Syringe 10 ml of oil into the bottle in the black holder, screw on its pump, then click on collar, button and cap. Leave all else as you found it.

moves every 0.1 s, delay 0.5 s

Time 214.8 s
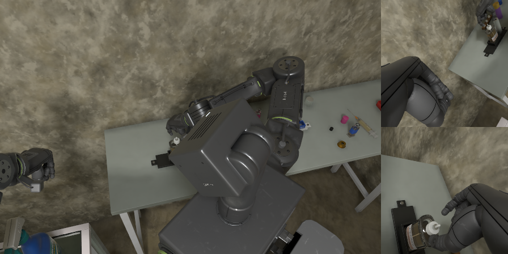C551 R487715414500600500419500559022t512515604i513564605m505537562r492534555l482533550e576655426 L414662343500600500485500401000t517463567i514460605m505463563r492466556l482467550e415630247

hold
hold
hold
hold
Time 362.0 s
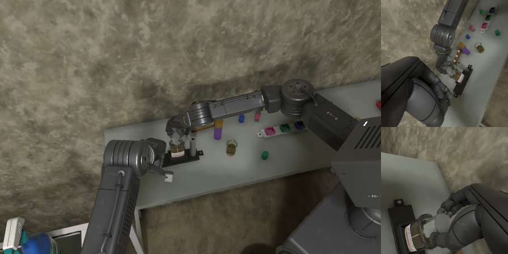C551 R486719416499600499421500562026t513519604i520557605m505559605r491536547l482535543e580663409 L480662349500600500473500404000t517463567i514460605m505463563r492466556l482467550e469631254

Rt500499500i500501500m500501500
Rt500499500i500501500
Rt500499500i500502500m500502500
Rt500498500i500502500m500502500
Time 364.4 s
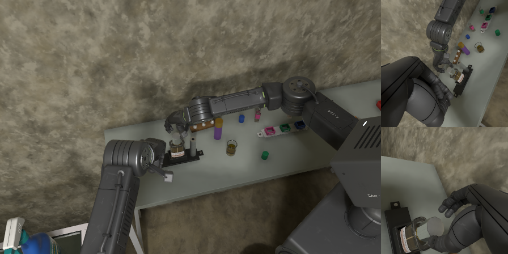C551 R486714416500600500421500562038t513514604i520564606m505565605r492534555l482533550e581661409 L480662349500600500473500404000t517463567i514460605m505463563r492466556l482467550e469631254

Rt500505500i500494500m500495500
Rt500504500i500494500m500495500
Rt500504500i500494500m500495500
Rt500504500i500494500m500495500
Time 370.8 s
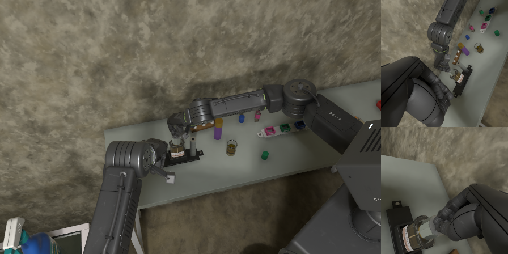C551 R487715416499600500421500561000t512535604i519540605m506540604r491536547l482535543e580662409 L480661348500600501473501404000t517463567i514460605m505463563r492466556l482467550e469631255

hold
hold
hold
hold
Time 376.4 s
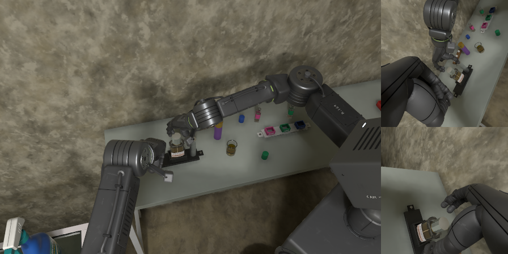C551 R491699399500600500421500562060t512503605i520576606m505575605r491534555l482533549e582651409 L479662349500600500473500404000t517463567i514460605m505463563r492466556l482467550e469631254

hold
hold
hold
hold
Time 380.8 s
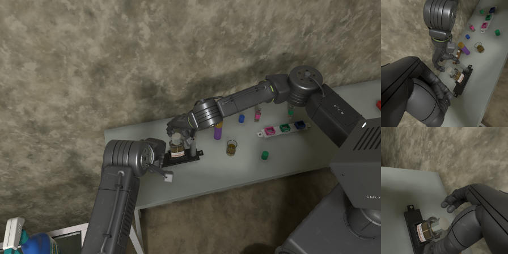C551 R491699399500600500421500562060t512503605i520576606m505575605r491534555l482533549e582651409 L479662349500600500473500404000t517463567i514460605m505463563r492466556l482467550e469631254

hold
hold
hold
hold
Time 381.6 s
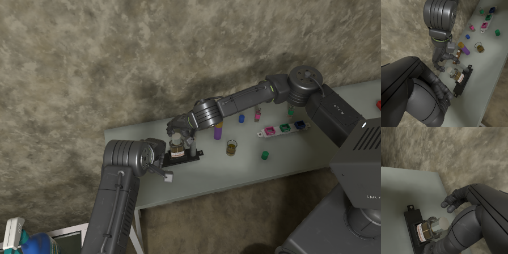C551 R491699399500600500421500562060t512503605i520576606m505575605r491534555l482533549e582651409 L479662349500600500473500404000t517463567i514460605m505463563r492466556l482467550e469631254

hold
hold
hold
hold
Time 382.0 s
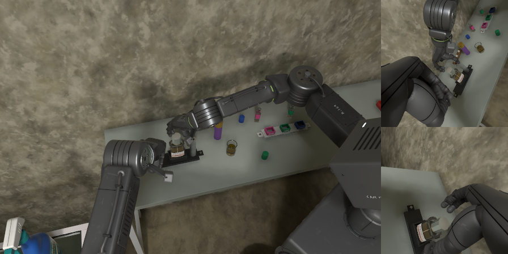C551 R491699399500600500421500562060t512503605i520576606m505575605r491534555l482533549e582651409 L479662349500600500473500404000t517463567i514460605m505463563r492466556l482467550e469631254

hold
hold
hold
hold
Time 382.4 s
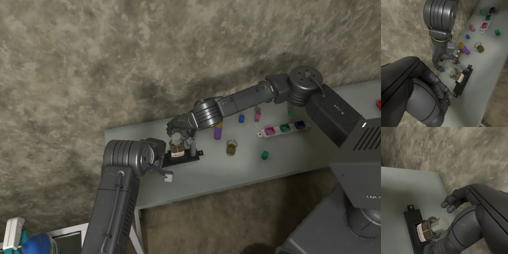C551 R491699399500600500421500562060t512503605i520576606m505575605r491534555l482533549e582651409 L479662349500600500473500404000t517463567i514460605m505463563r492466556l482467550e469631254

hold
hold
hold
hold
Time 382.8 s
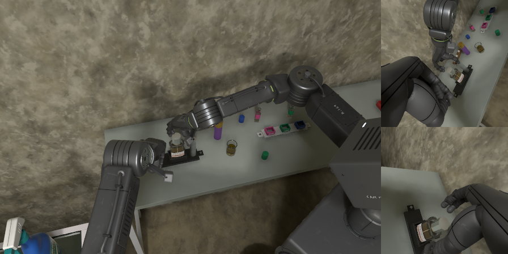C551 R491699399500600500421500562060t512503605i520576606m505575605r491534555l482533549e582651409 L479662349500600500473500404000t517463567i514460605m505463563r492466556l482467550e469631254

hold
hold
hold
hold
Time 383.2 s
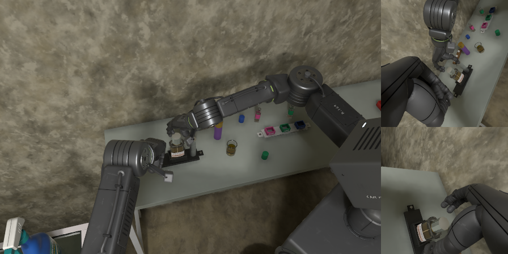C551 R491699399500600500421500562060t512503605i520576606m505575605r491534555l482533549e582651409 L479662349500600500473500404000t517463567i514460605m505463563r492466556l482467550e469631254

done
